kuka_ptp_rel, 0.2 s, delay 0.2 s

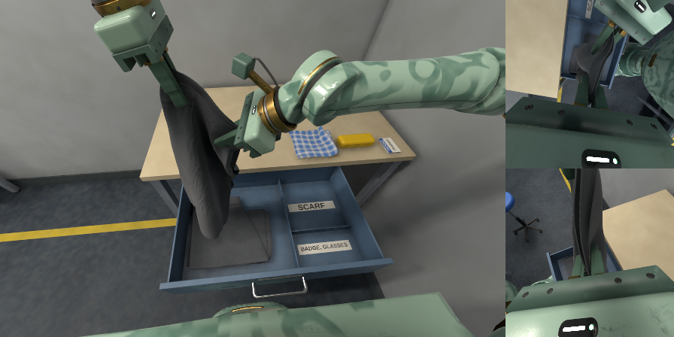R joints 101 38 -93 126 82 -49 32, 425 24 1122, 30 71 -63, 95 -25 17, 6. L joints 108 31 -73 99 151 -123 26, 438 85 1213, 1 -21 -98, -100 1 -1, 7. Torso joints 359. Base. Head -6 52. Camera 134 -8 1389, 62 -6 -79, -10 -100 0

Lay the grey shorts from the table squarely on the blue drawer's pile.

R: PTP_REL {A1 2.45, A2 -1.10, A3 -0.40, A4 -2.53, A5 7.63, A6 -2.37, A7 -4.04}
R: GRIP(5.8)
L: PTP_REL {A1 -0.91, A2 0.87, A3 0.87, A4 0.23, A5 -0.44, A6 0.61, A7 -0.95}
L: GRIP(5.5)
